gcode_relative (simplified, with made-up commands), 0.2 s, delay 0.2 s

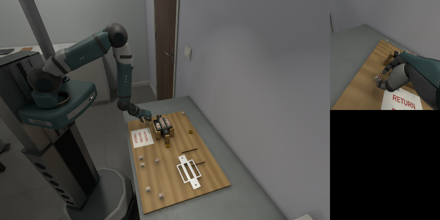R 367 291 55, -9 23 -97, 93 38 0, 14, tips 15 26 125, 16 67 126, 6 44 74. Base. Camera 667 -475 773, -17 77 -61, 98 22 1

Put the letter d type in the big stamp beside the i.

G91 G1 X0.7 Y2.7 Z-6.9 A0.4 B0.0 C-0.6 S14.0
